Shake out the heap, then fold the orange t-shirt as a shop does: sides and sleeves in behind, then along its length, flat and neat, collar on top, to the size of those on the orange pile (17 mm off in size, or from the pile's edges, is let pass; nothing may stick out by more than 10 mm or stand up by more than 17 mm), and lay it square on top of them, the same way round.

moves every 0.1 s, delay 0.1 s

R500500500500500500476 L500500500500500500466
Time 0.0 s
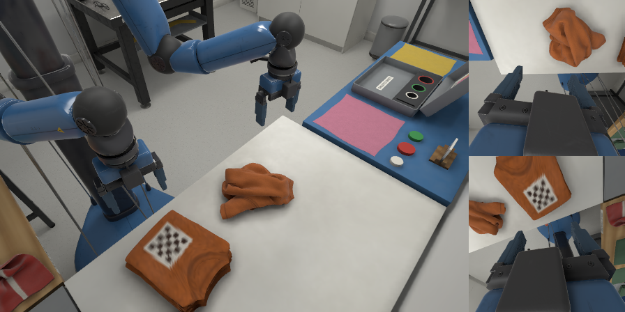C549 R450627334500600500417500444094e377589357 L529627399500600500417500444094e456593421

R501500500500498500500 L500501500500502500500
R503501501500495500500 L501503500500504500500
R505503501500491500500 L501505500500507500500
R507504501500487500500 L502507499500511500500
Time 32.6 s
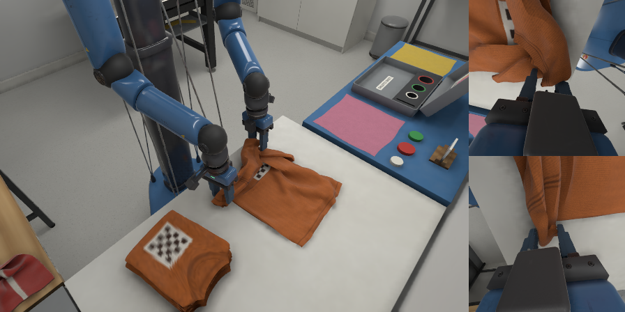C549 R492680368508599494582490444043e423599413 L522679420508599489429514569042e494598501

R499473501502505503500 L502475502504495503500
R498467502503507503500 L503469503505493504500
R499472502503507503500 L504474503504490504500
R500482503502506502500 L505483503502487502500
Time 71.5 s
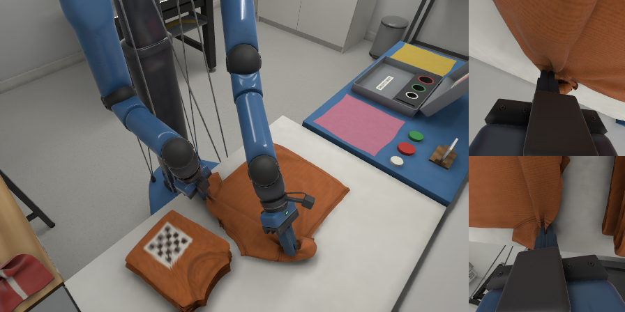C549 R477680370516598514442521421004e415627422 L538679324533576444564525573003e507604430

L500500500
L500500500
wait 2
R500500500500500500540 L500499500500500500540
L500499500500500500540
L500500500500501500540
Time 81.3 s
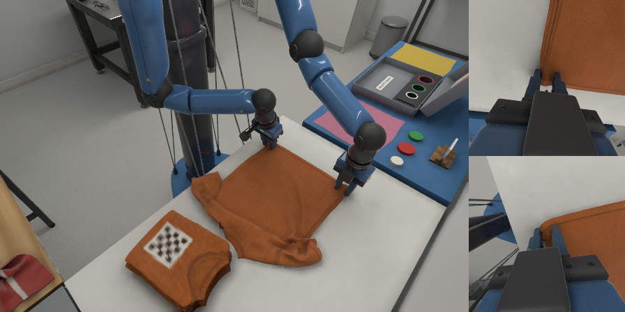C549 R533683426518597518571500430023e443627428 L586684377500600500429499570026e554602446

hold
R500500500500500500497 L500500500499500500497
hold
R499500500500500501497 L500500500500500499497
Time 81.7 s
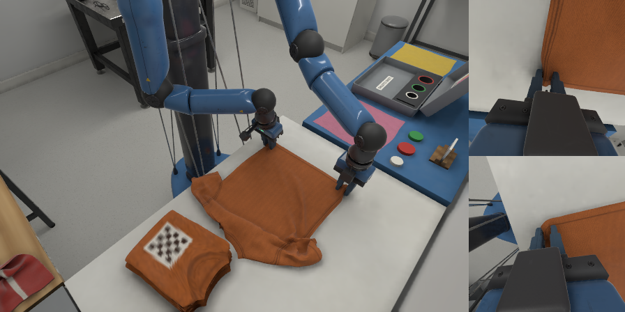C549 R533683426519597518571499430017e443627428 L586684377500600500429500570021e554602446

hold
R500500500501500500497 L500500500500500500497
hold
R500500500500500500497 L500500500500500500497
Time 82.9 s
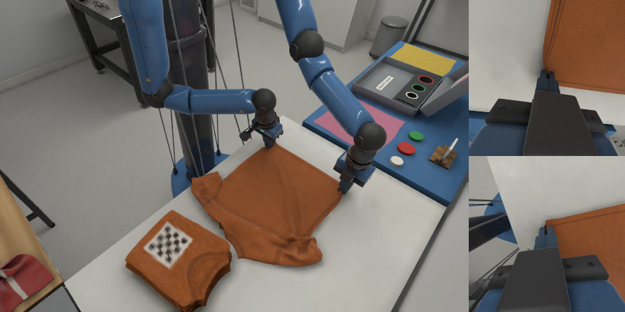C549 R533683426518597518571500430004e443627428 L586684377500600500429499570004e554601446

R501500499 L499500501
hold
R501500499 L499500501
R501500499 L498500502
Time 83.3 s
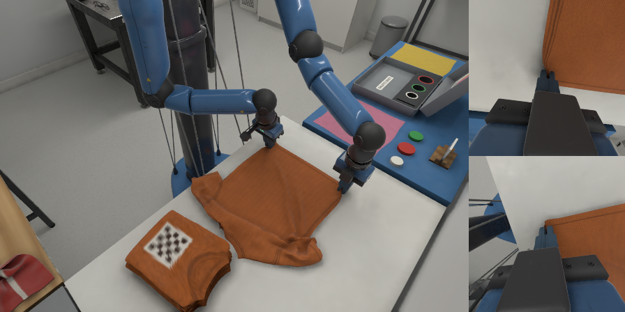C549 R533683426518597518571500430004e443627428 L586684377500600500429500570004e553602446

R501500499
R501500499 L499500501
R502500498 L499500501
L499500501
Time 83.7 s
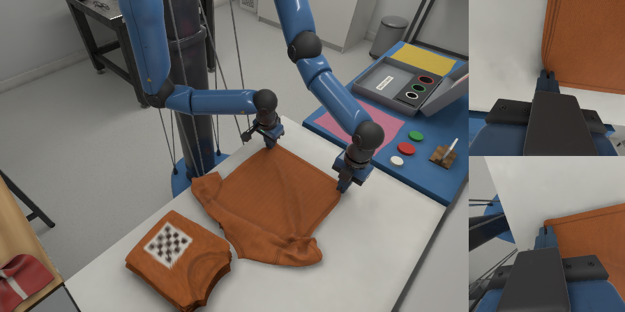C549 R534683425518597519571500430004e444627428 L585684378500600500429500570004e553603447

R501500499 L499500501
R501500499 L498500502
R501500499
R502500499 L499500501
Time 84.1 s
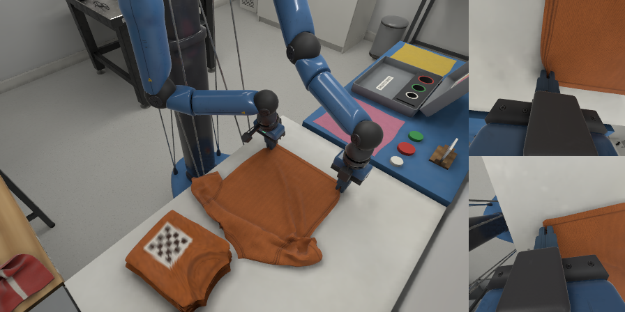C549 R534683424518597519571500430004e445627428 L585684378500600500429500570004e552604448

R502500499 L499500501
R501500499 L498500502
R501500499 L498500502
R501500499
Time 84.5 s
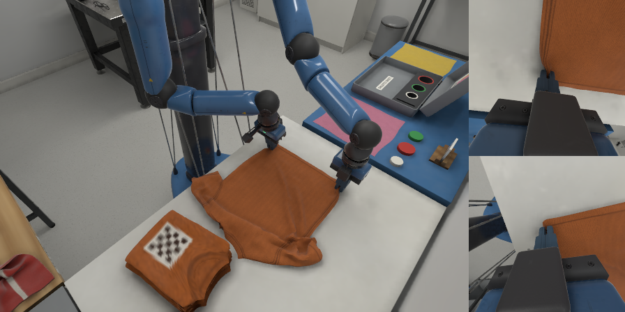C549 R535683424518597519571500430004e445627428 L584684379500600500429500570004e552605449

R501500499 L499500501
R501500498 L498500501
R501500498 L498500501
hold
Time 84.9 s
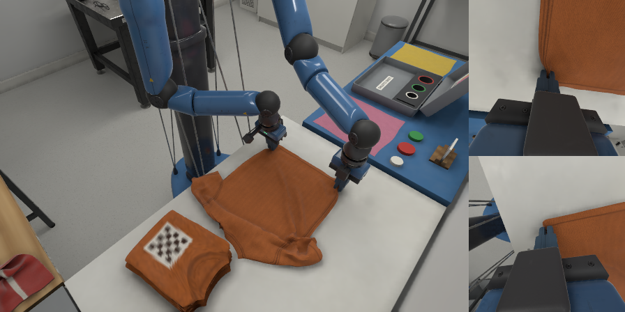C549 R535683423518597519571500430004e446628428 L583684379500600500429500570004e551606450

L500500501
hold
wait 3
R501497501 L501497500
R502494502 L502494501
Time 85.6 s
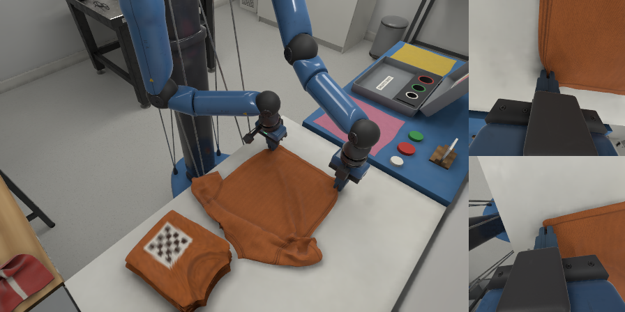C549 R535683423518597519571500430004e446628428 L583684380500600500429500570004e551606450

R505492505 L504492504
R508491509 L506491507
R510494511 L508493508
R510497511 L509497509
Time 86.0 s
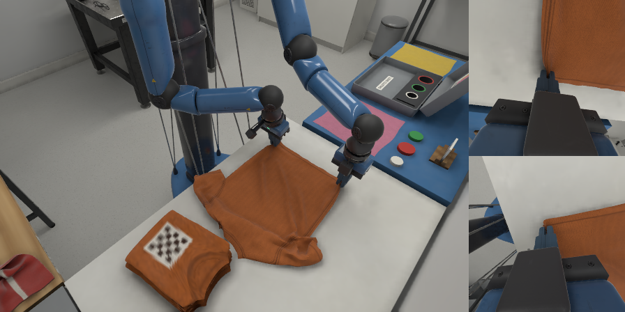C549 R538679426518597518571500430004e448628427 L585680382500600500429500570004e551608452

R510499511 L510499509
R511499511 L510499509
R512499511 L510499510
R511500512 L510499510
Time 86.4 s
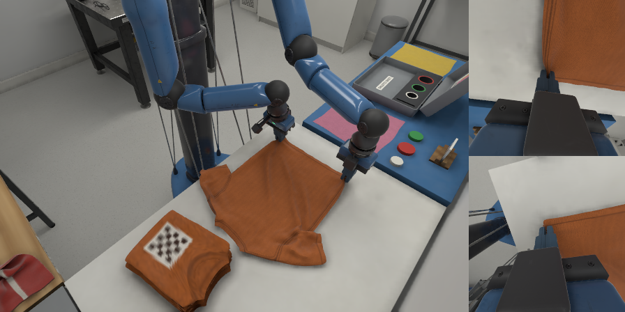C549 R543679431518597518571500430004e452628427 L590680386500600500429500570004e552609455

R511499512 L510500511
R511499511 L510500511
R511500511 L509500510
R511500511 L509499509
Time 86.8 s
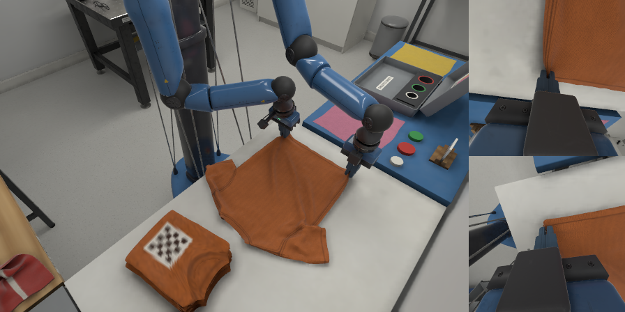C549 R548679436518597518571500430004e457627427 L594680391500600500429500570004e553611458

R510502511 L509501510
R510503510 L509504509
R507505507 L506505506
R504504503 L503504503
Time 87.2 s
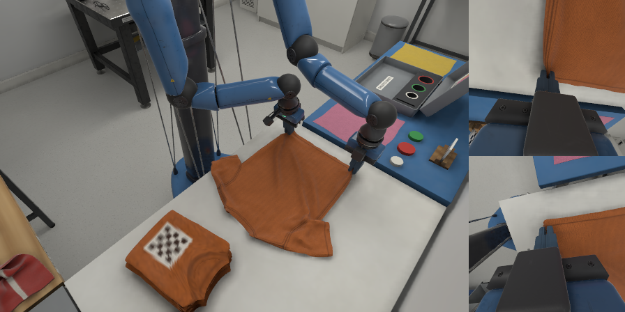C549 R552680440518597518571500430004e461627427 L598681394500600500429500570004e555612460

R501502501
hold
R499500500
hold
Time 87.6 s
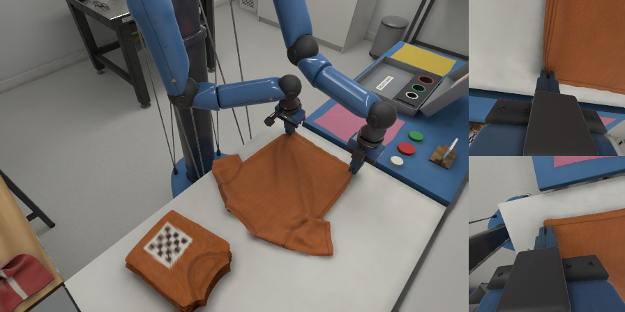C549 R553681441518597519571500430004e462627427 L599682395500600500429500570004e555612461

R499500500500500500540
R497499499
R494499499
R495499499
R498498500
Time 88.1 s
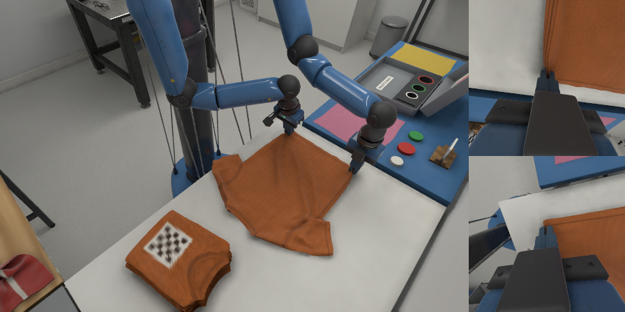C549 R551681441518597519571500430004e461627427 L599682395500600500429500570004e555612461

R501491502499500499500 L501499501
R501483502498501497500 L503499502
R496475493495501496500 L504500503
R489471482493501496500 L504500504
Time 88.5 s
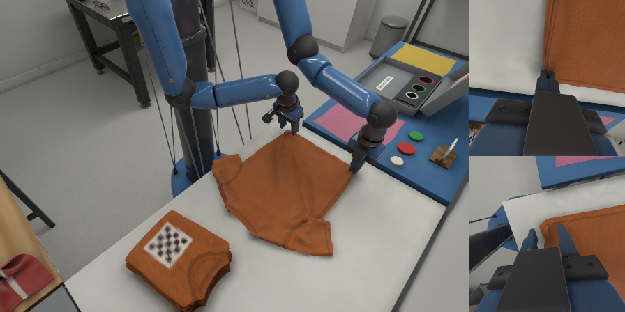C549 R551677441520596517571497429044e459627427 L599682395500600500429500570004e555612461

R488475470492501496500 L504499503
R488481461491501497500 L503499502
R490484457492501499500
R493486457494501501500 L501500501
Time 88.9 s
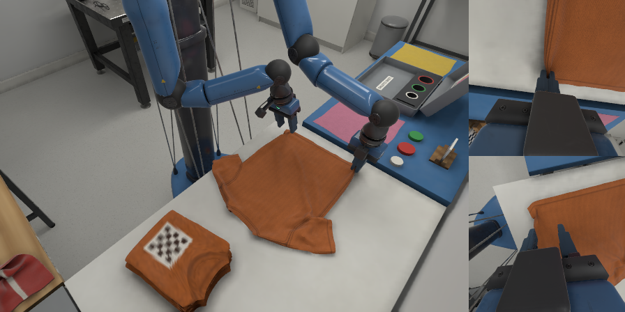C549 R546666429526596505569485430044e453628427 L601681396500600500429500570004e556612461

R496488456495501502500
R499489455497501504500
R501489455498500504500
R502490455498500504500
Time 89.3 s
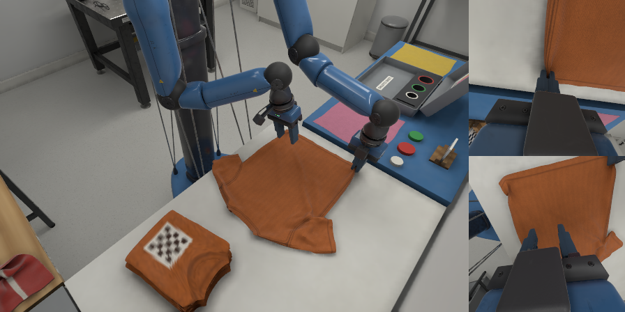C549 R544660409524597498569482430044e456628426 L601681397500600500429500570004e556612462

R502491454498500504500
R503491454498501504500
R504492455498501503500
R505492455497500503500
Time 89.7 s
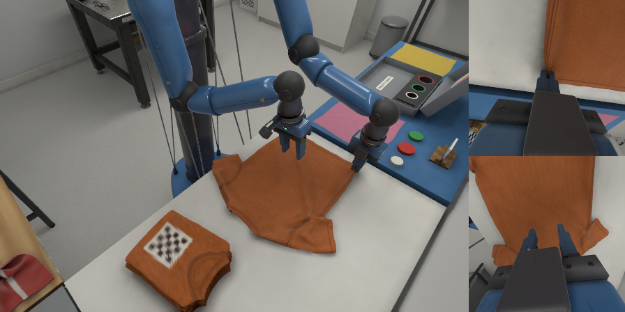C549 R545656389518598496570485430044e466626421 L601681397500600500429500570004e556612462

R506492456497500504500
R506493458498500504500
R507493457499500503500
R508493455499501503500
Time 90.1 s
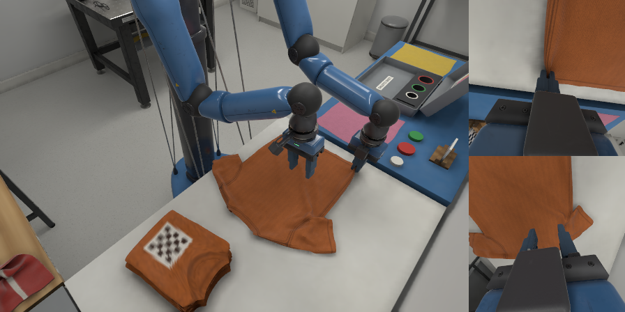C549 R548653370513599493571486430044e476623412 L601681397500600500429500570004e556612462

R509494456
R509494457500500502500
R510494457
R511494458501500502500
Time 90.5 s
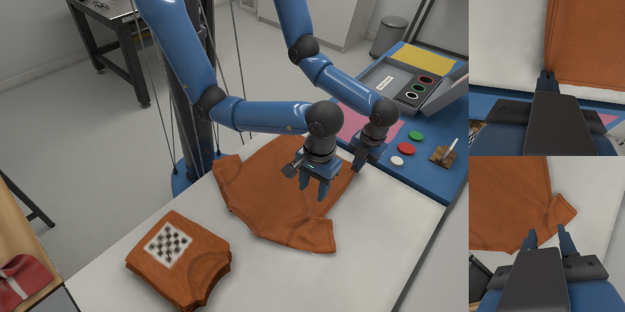C549 R552651350509599493571489430044e486616400 L601681397500600500429500570004e556612462

R512496459501500502500
R513496461500500502500
R510497471
R507498482500500501500
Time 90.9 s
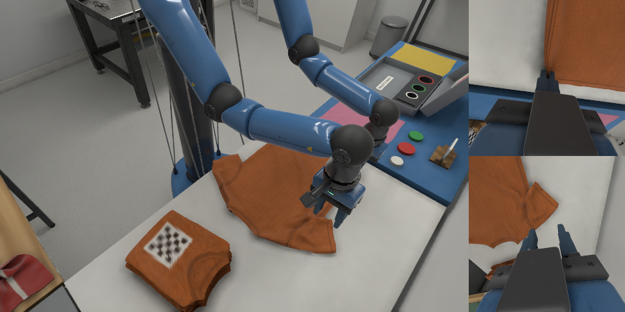C549 R557649332505600495571493430044e495605387 L601682397500600500429500570004e556612462

R503499492
hold
hold
hold
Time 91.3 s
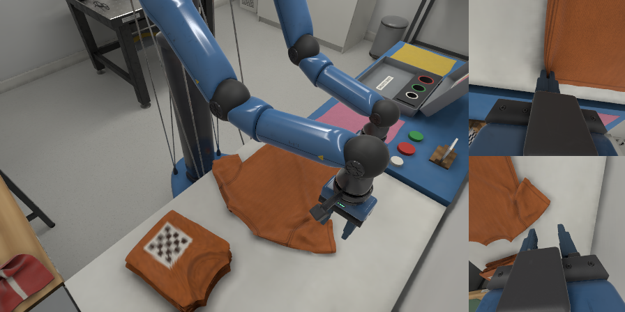C549 R559648327504600496571494430044e498601383 L601682397500600500429500570004e556612462

hold
hold
R501500501
hold
hold
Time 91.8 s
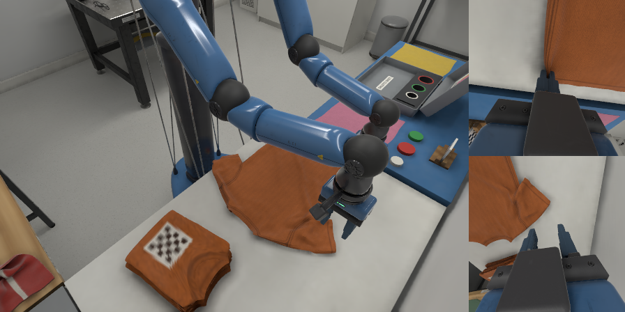C549 R559649327505600495571493430044e498601383 L601682397500600500429500570004e556612462

hold
R500501500 L500499500
R500504500e499504500 Le499505501
R500508500e499509500 L500499500e499510502
R500511500e499513500 Le499514502
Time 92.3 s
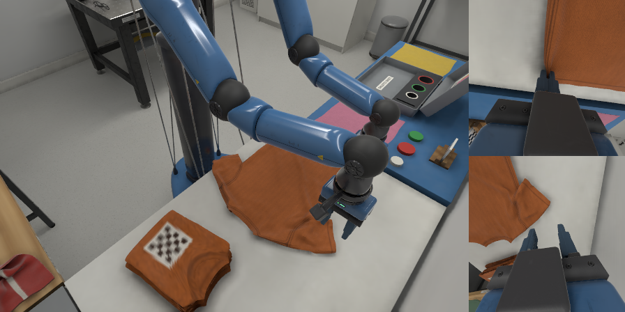C549 R559649327505600495571493430044e498602383 L601681397500600500429500570004e556613462

R500514500e500515500 Le499516501
R500516500e499518500 Le499518501
R500517500e499519500 Le500519501
R499518500e499519500 Le500518500
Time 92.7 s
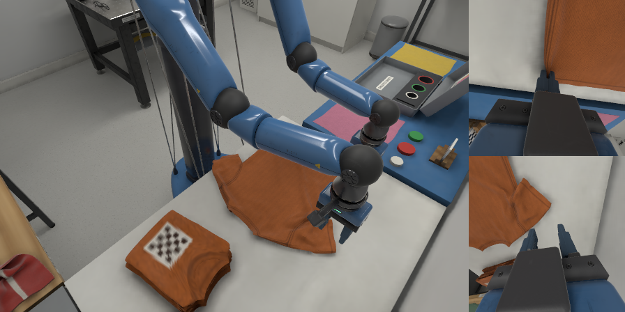C549 R559656327505600495571493430044e498608383 L601681397500600500429500570004e555620462

R500517500e499518500 Le500517500
R500515500e500516500 L500500500e500515500
R500512500e500513500 Le500512500
R500508500e499509500
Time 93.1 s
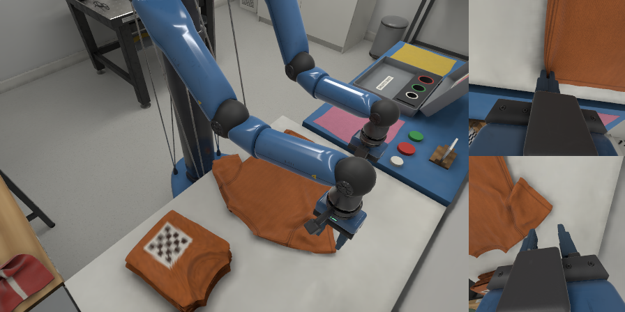C549 R559664327505600495571493430044e498616383 L601681397500600500429500570004e555628462

R500504501 L500500500
hold
hold
hold
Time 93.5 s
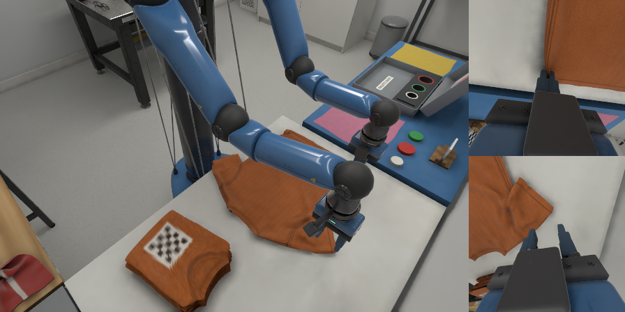C549 R559666327505600495571493430044e498619383 L601681397500600500429500570004e556630462

R502504501
R506509502501500500500
R510514503501500501500
R511518503502500502500
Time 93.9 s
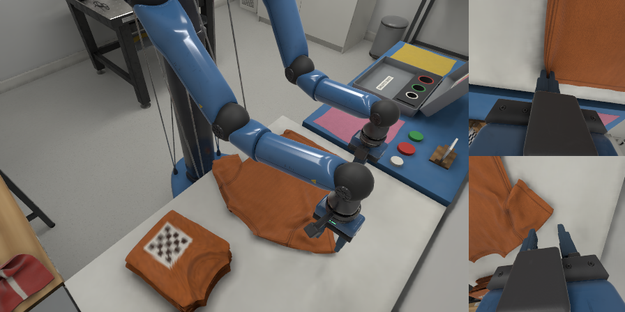C549 R561668327505600496571494430044e499618383 L601681397500600500429500570004e556630462

R510520503502500502500
R508521503502500502500
R506522502
R504521501501500500500
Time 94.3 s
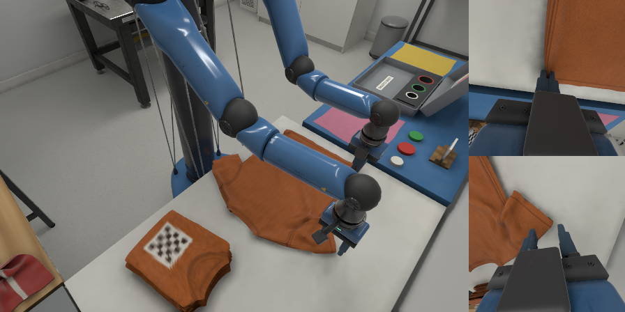C549 R565676328502600498571498430044e504613381 L601681397500600500429500570004e556630462

R501516501
R500510501500500500500
hold
hold
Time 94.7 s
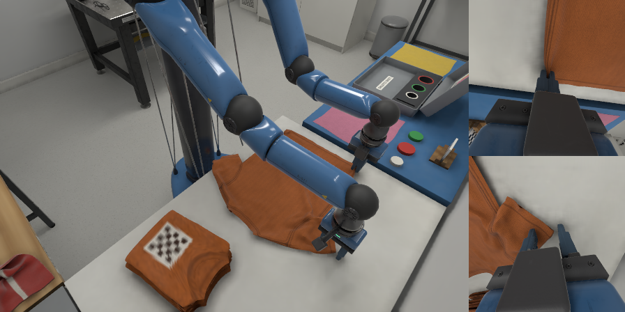C549 R566684329501600500571500430044e506609380 L601681397500600500429500570004e556630462

R500502500
hold
hold
R500502500500500500497
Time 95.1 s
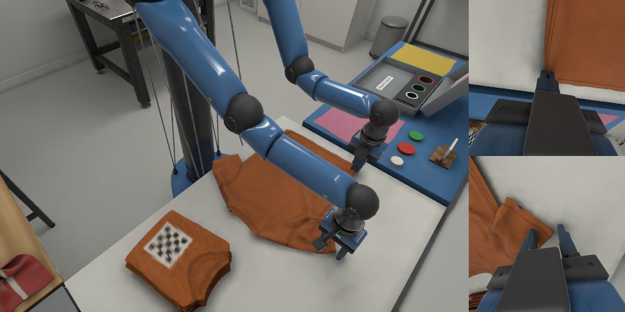C549 R566684329500600500571500430044e506609380 L601681397500600500429500570004e556630462

hold
hold
hold
R500501500500500500497
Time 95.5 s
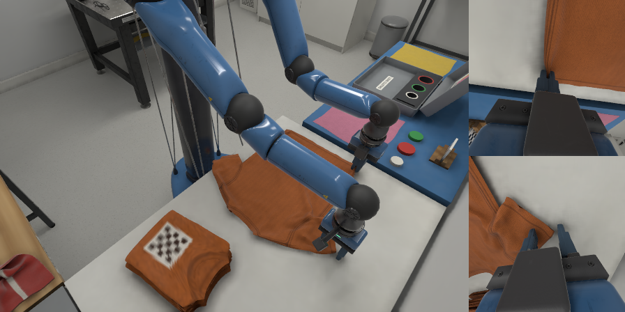C549 R566684329500600500571500430043e507609379 L601681397500600500429500570004e556630462

hold
R500501500500500500497
hold
R500501500499500499497
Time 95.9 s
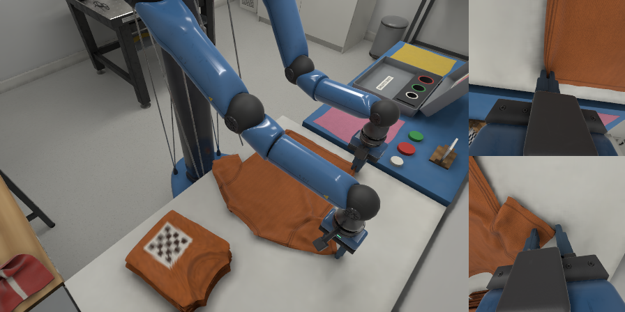C549 R566684329500600500571500430035e507608379 L601681397500600500429500570004e556630462

hold
R499501500500500500497
hold
R500502500500500500497
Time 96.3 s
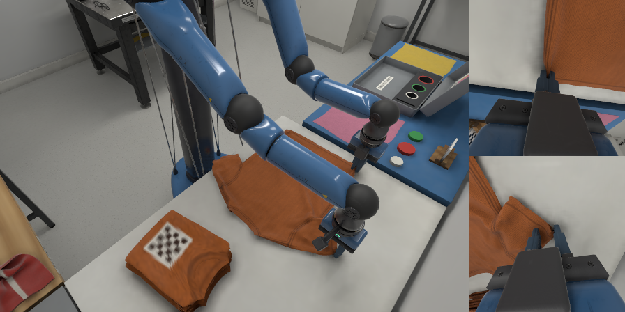C549 R566684329500600500571500430029e506609380 L601681397500600500429500570004e556630462

hold
R499501500500500500497
hold
R500502500500500500497
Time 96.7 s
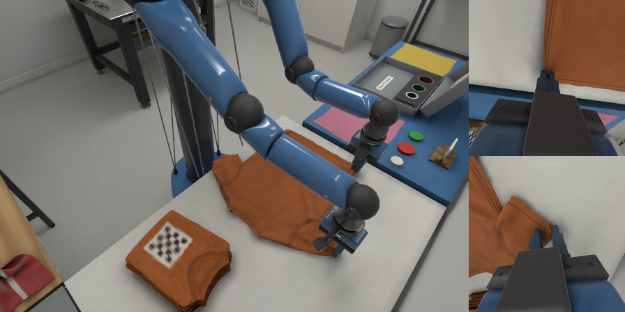C549 R566684329500600500571500430023e506609380 L601681397500600500429500570004e556630462

hold
R500501500500500500497
hold
R500501500500500500497
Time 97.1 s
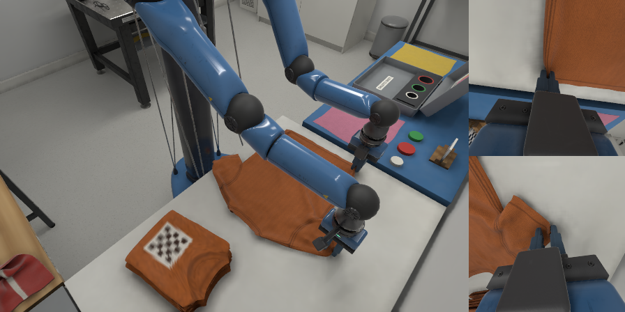C549 R566684329500600500571500430018e507609379 L601681397500600500429500570004e556630462

hold
R500501500500500499497
hold
R499501500500500500497
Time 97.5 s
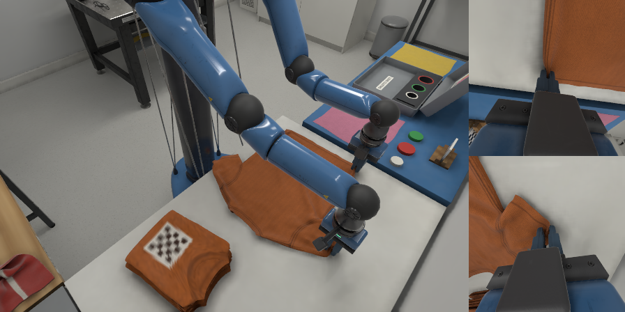C549 R566684329500600500571500430012e506609380 L601681397500600500429500570004e556630462

hold
R500502500500500500497
hold
hold
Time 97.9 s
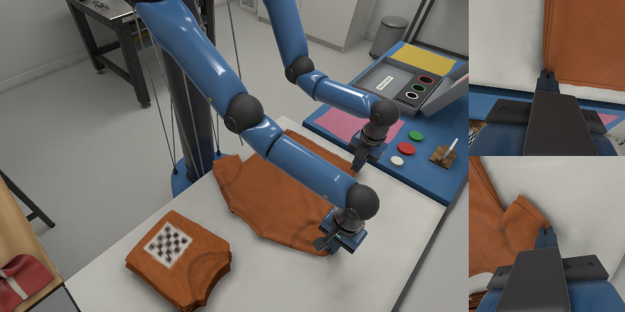C549 R566684329500600500571500430003e506609380 L601681397500600500429500570004e556630462

R499501500
R498501501
hold
R498501502
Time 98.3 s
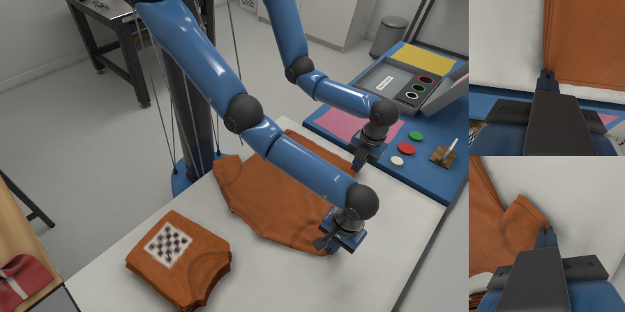C549 R566684329501600500571500430003e506609380 L601682397500600500429500570004e556630462

hold
R498501502
R498502502
R498501502
